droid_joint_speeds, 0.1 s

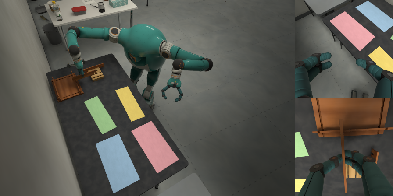R joints 105 87 -59 106 -80 97 -8, 504 -307 107, 0 1 -100, -59 -81 -1, 0, tips 0 -9 144, 12 7 146, -12 8 146. L joints 21 95 38 122 -101 88 -41, 498 422 189, 57 12 -82, 20 -98 0, 56, tips 0 37 134, 12 -36 136, -12 -36 136. Torso joints 317. Base. Camera 1263 549 1136, -58 -23 -78, -41 91 4

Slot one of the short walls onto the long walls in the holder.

[0.20, -0.62, -0.09, -1.14, -0.35, 0.23, -0.56, 1.00, 0.000, 0.000, 0.000, 0.000, 0.000, 0.000, 0.000, 0.000, 0.000, 0.00, 0.00, 0.00, 0.00, 0.00, 0.00, 0.00, 0.56, 0.000, 0.000, 0.000, 0.000, 0.000, 0.000, 0.000, 0.000, 0.000, 0.000, 0.000, 0.000, 0.00]
